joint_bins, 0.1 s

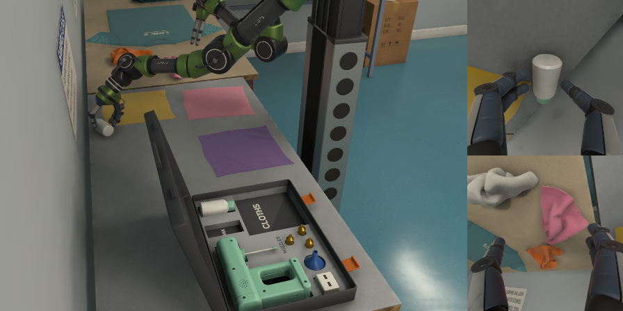R joints 48 -12 134 -38 -81 -120, 278 -549 184, 18 -29 -94, 36 91 -21, 126, tips 0 -75 146, 12 74 147, -12 74 147. L joints -32 37 45 -49 -53 -94, 701 -80 43, 27 -10 -96, 85 48 19, 50, tips 0 34 146, 12 -33 147, -12 -33 147. Torso joints 668. Base. Camera 563 1454 884, -18 -81 -56, -98 22 0

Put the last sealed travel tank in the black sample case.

128 128 128 128 128 128 255 128 128 128 128 128 128 128 128 128 128 131 121 125 129 133 104 128 128 128 128 128 128 128 128 128 128 128 128 128
